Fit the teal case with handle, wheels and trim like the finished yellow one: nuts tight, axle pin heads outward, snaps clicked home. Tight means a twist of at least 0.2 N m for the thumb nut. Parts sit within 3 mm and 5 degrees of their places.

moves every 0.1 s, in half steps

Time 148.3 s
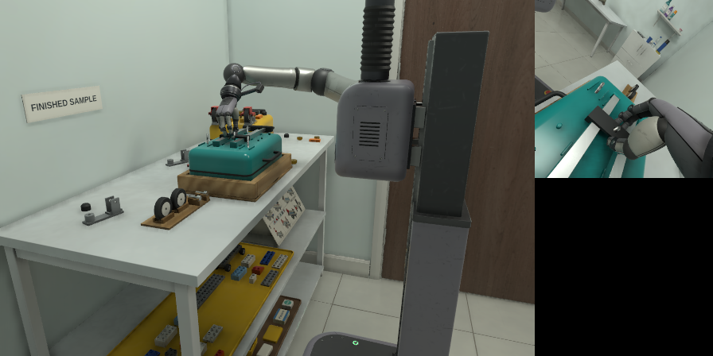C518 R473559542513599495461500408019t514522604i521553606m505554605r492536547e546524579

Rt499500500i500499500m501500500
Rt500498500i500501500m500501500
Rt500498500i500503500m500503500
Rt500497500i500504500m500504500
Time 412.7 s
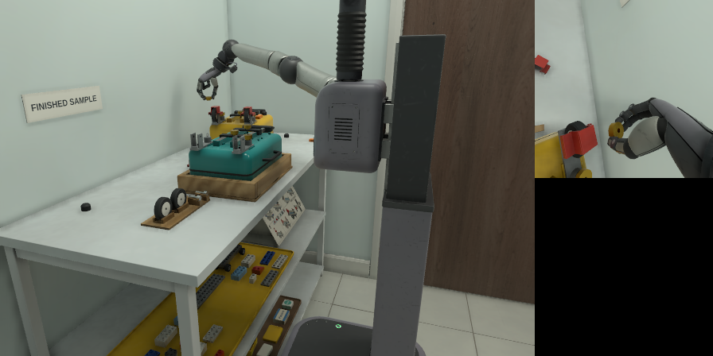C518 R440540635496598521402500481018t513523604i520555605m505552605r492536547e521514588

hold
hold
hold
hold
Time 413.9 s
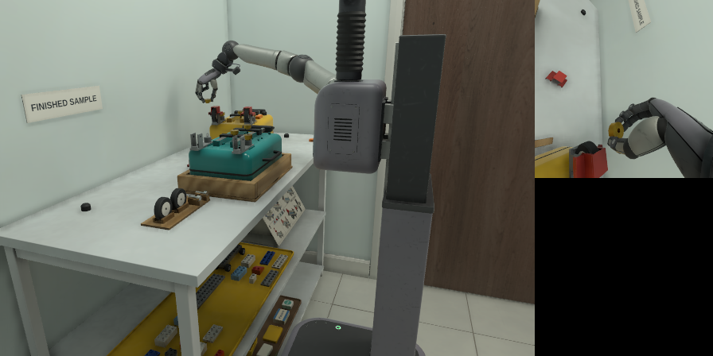C518 R442542624493598520406500466018t513523604i520555605m505552605r492536547e531513592

R527512330500424500500
R527512328498422500500e532514516
R527512328498422500500
R527514328498420500500
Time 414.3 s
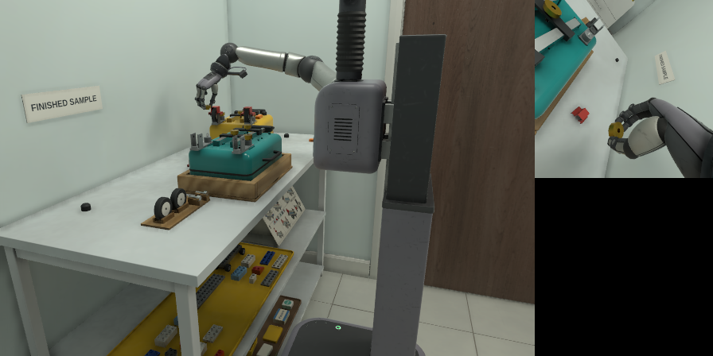C518 R446544593485598515433501426018t513523604i520555605m505552605r492536547e538514596

R525514328498420500500
R525514326498420500500
R525514328498420500500
R524514336498424500500e453504481
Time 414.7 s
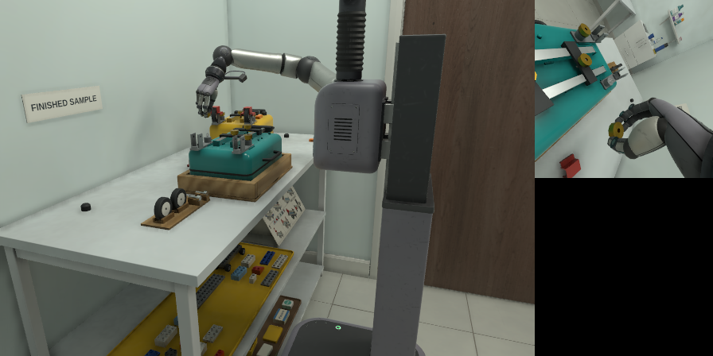C518 R449546569480598508467501406018t513523604i520555605m505552605r492536547e535514594

R521512347500430500500
R517512371500442500500
R514512399500454500500
R511516429498468500500
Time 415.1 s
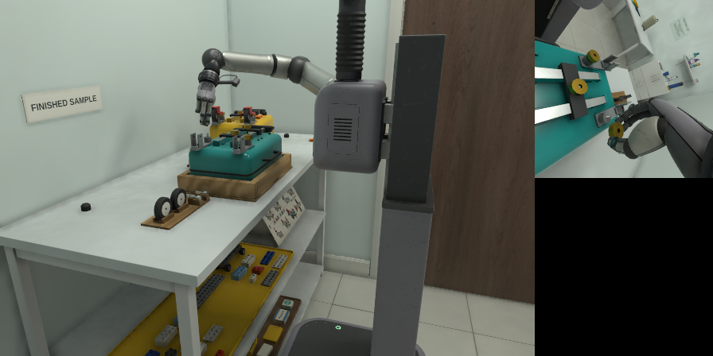C518 R453549542479598499508501400018t513523604i520555605m505552605r492536547e526514590

R508520455498478500500
R505516474t500512497i499492498m500495498r500501500
R502508486500494500500
hold
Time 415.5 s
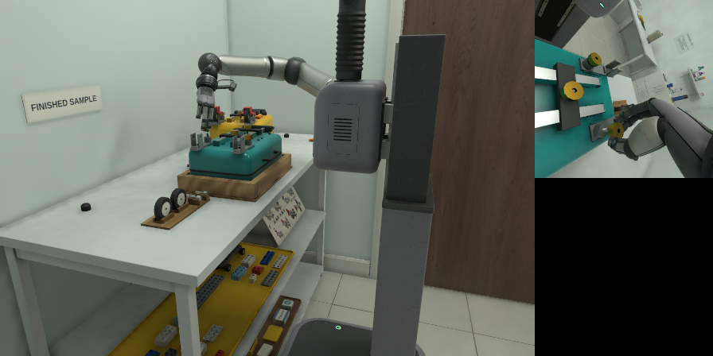C518 R454552537480598496517500402018t511523604i520554605m505552605r492536547e523515589

hold
hold
hold
Rt503513497i499494498
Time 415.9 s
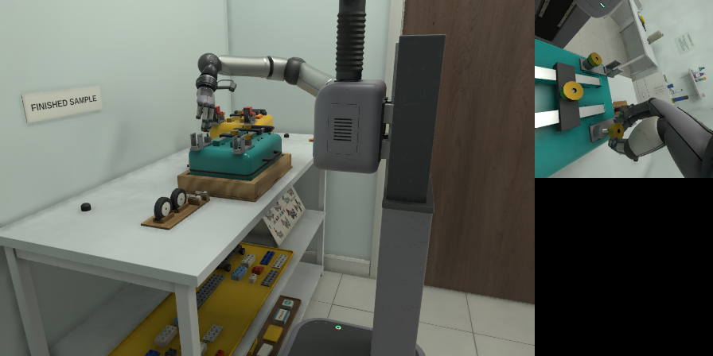C518 R454552537480598497518500402018t511523604i520554605m505552605r492536547e523515589

hold
hold
hold
hold
R504502499500500498500
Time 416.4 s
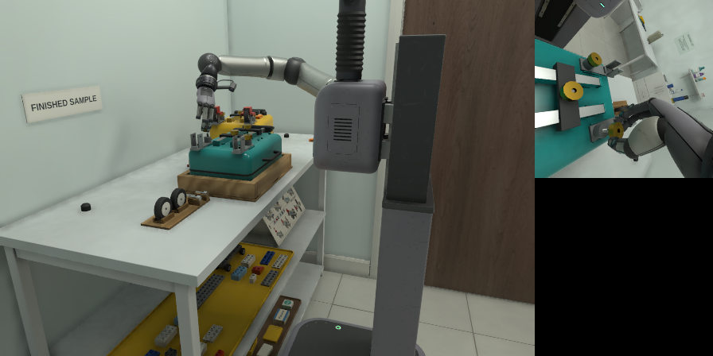C518 R454552537480598497518500402018t512523604i520555605m505552605r492536547e523515589

R506506499501498496500
hold
R502504498
R500502498
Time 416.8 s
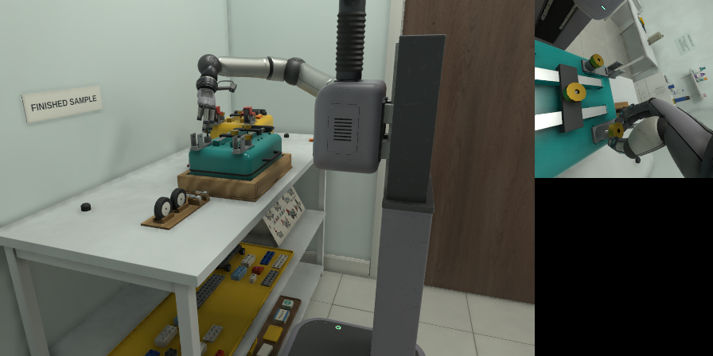C518 R455553537481598496519500402018t512523604i520555605m505552605r492536547e523515589

R500502498
R500504498
R501504496
R501504496
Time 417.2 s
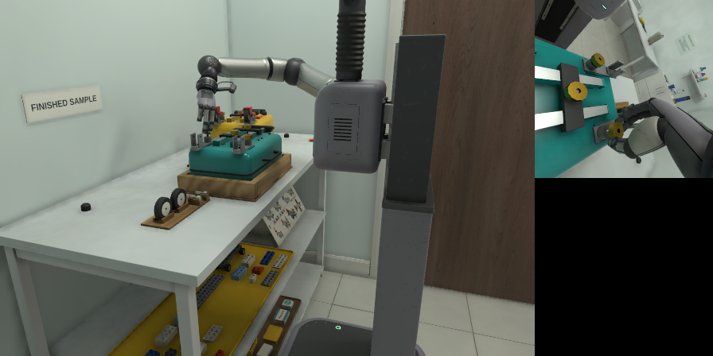C518 R455554537481598497519500402018t512523604i520555605m505552605r492536547e523516589

hold
hold
R500500498
hold
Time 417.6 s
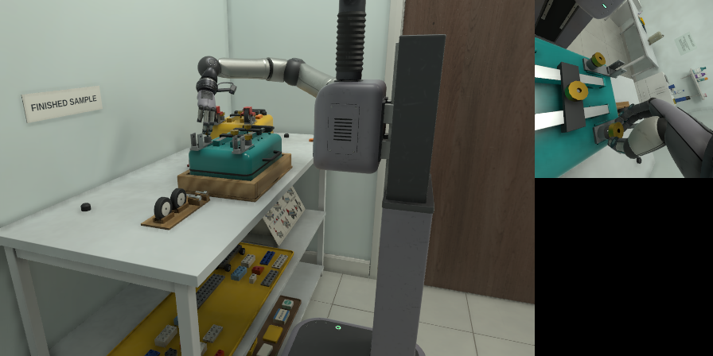C518 R455554537481598497519500402018t512523604i520555605m505552605r492536547e523516589

Rt503512496i498493498
hold
hold
hold
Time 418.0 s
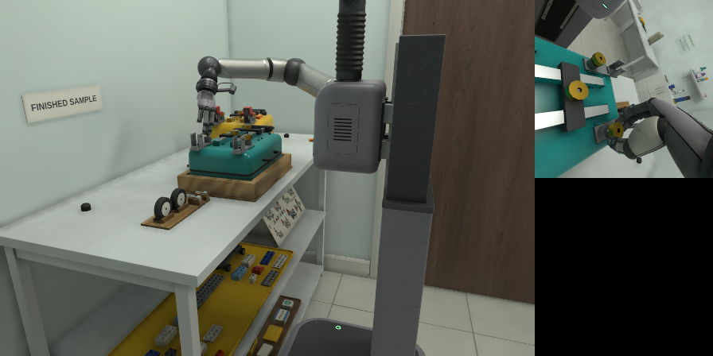C518 R455554537481598497519500402018t513523604i519555605m505552605r492536547e523516589

hold
hold
R500502498500500498500t502516496i499491498m500494498
R501506496501500496500i499491497
R501506496i499490497
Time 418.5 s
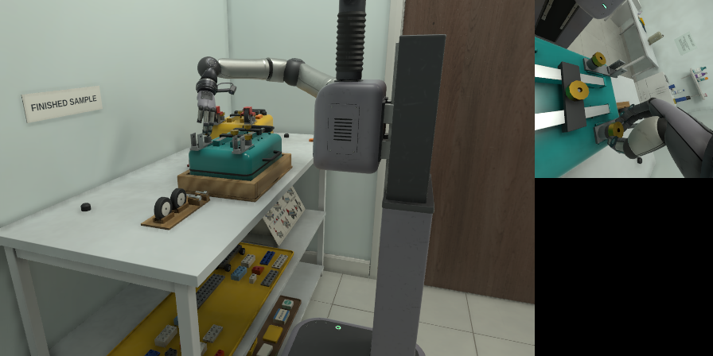C518 R455555537482598497519500402017t513523604i520555605m506552605r492536547e523516589

R501504496500508498500t501516495m499493497
R501502496502544500500
R501502496502584500500e555484524
R501502496500614500500
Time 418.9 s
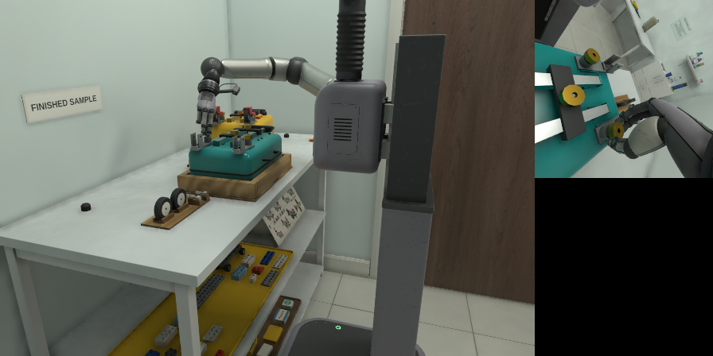C518 R455555537483598501498501400017t512523604i520554605m505551605r492536547e526514591

R499502496500626500500
R499500496498626502500
R499500496498620502500e541398465
R499500496498616502500
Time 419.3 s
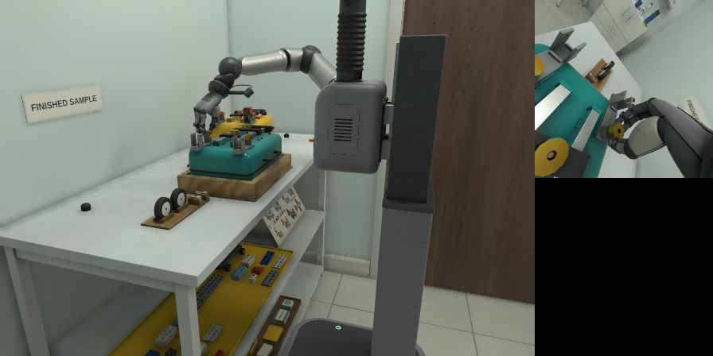C518 R455555537487598511440501420017t511523604i520554605m505551605r492536547e535504590

R498500498500616502500
R498500498500618502500t505517495i499492498m500495498e490394409
R498500498502624502500
R498500498502630502500
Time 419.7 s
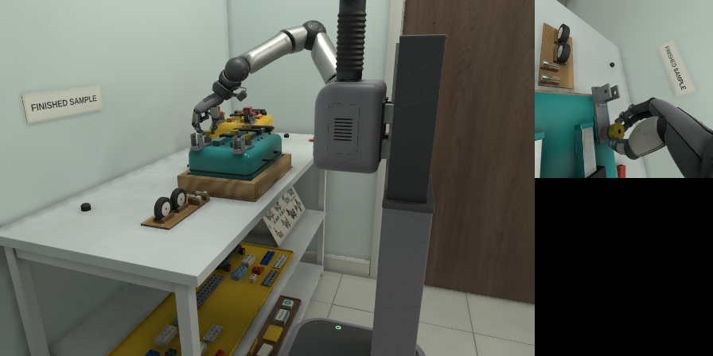C518 R455555537498599517402501482017t510523604i520554605m505552605r492536547e535486576

R498500498502634502500
R498500498502634502500
R498500498502634502500
R498500498502634500500t507517495m500494498
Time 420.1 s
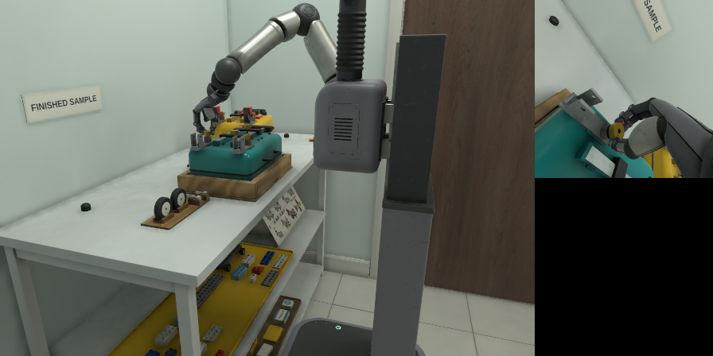C518 R455555537509599513416500555017t511523604i520554605m505552605r492536547e527477556

R500500498502634498500e430514406
R501502496502634498500
R501502496500632498500e430540439
R499502496500632498500
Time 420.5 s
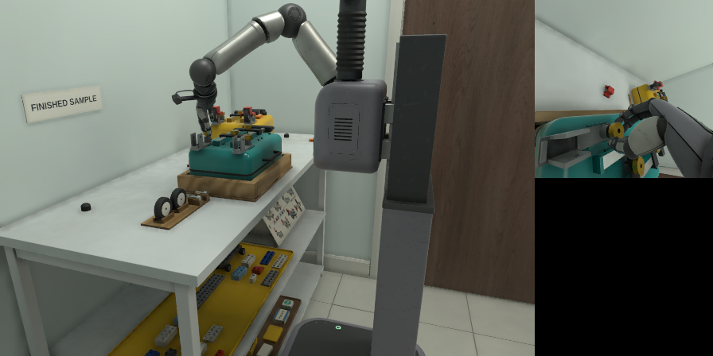C518 R455555537516599504478500598017t512523604i520554605m505552605r492536547e516480542

R499502496500632498500e435554466
R501502496500634498500t503509498i499495499m500497499
R501502496500634498500t500501500i500499500m500499500
R501500496502614502500t500498500i500501500m500501500
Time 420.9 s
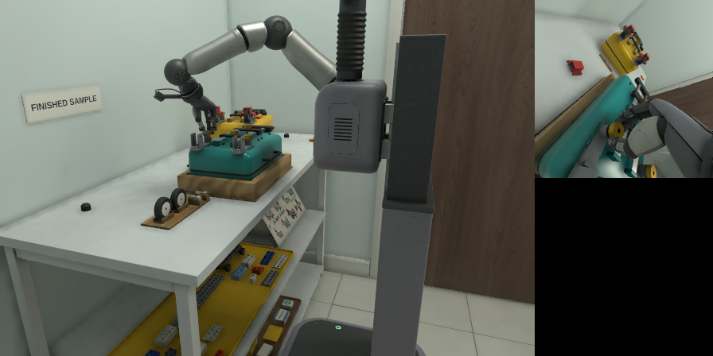C518 R455556537514599492552500586018t512523604i520555606m505552605r492536547e506488538

R501500494507572507500t500497500i500502500m500502500e485516481
R501498492514534515500t501496500i500504500m500503500
R501496492519512518500t501494500i500507500m500508500r500499502
R501496494517484517500t501496500i500505500m500509499r500499504
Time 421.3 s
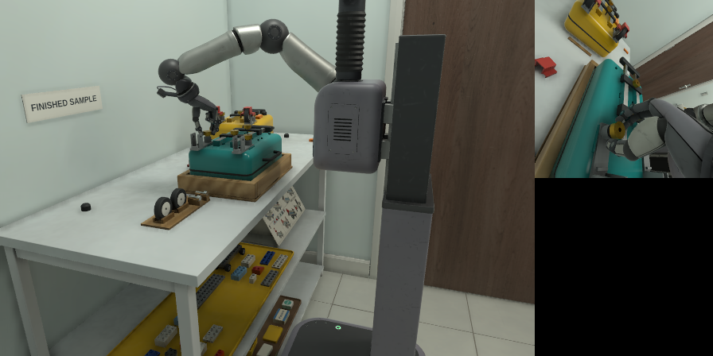C518 R455556537504600495576500565027t512518604i520559606m505557606r492536548e505489534

R502496498512438512500m500506500r500499504e535462488
R502498498505398507500m501502500r500499505e550452507
R502496498502372502500r500499504
R502496498500364500500r500499503e567446536
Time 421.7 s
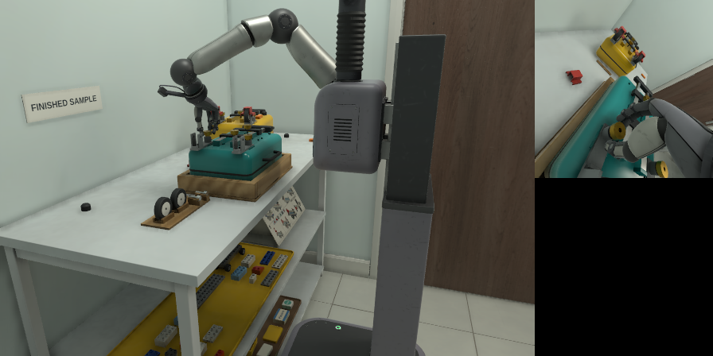C518 R455556537500600500539500592034t513516604i520562606m505563605r492534553e512482534

R500498498500360500500r500499502
R500498498500360500500e573460568
R500498498500360500500
R501498496500362500500e570486598
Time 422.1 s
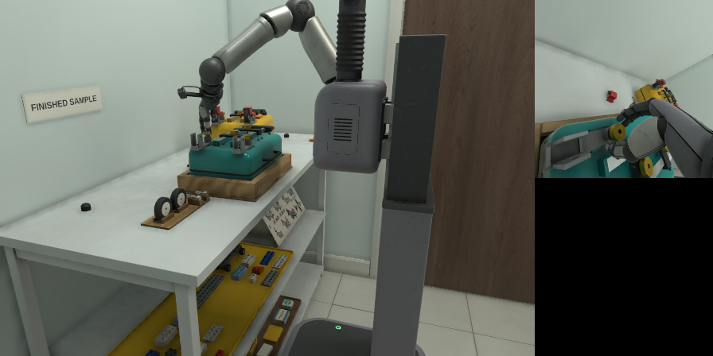C518 R455555537500600500461500592034t513516604i520562606m506563605r492534555e524474544

R501500496500362500500
R501500496500360502500e560524627
R502500498500360502500
R502500500500364502500
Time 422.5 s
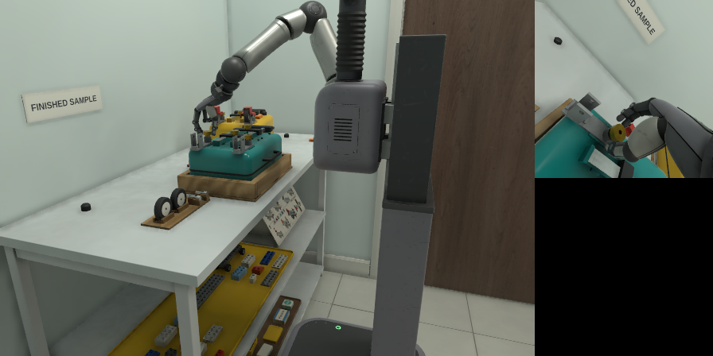C518 R455555536501600500406501535034t513516604i520562606m506563605r492534555e535477563

R500500500502372502500
R498498500502378502500
R498498500502380502500
R500498500500378500500
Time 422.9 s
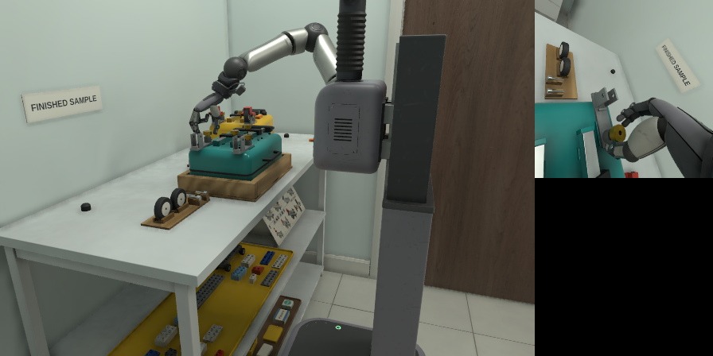C518 R455555536501600500406501465034t513516604i520562606m506563605r492534555e537492583

R500500502500374500500
R500498500500366502500
R500498498498362502500
R501498496498358502500e414560480
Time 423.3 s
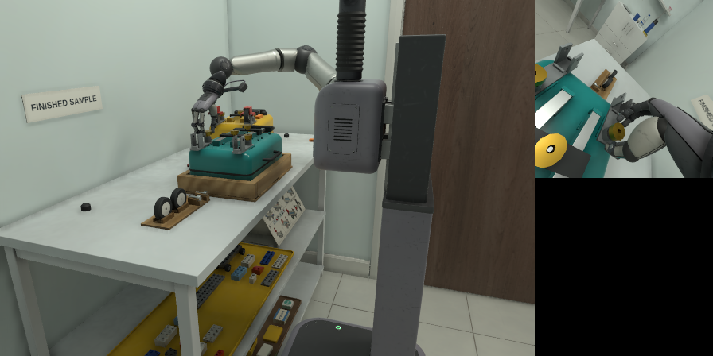C518 R455555537501600502445502416034t513516604i520562606m506563605r492534555e530507589

R501498496496358501500
R501498496498358502500t500502500i500497500m500498500
R501498496498358500500t500505500i500494500m500495500
R503498496498360500500i500494500m500495500
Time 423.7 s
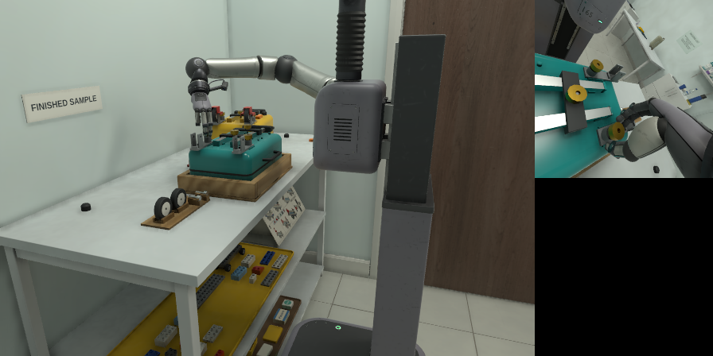C518 R455555537500600501532501405029t513518604i520559606m506561605r492534555e514514581

R503498496498392500500t500504500i500494500m500495500e431516435
R502498498500436500500t500504500m500495500
Rt500501500m500499500
Rt500507498i499495498m500498498r500500499
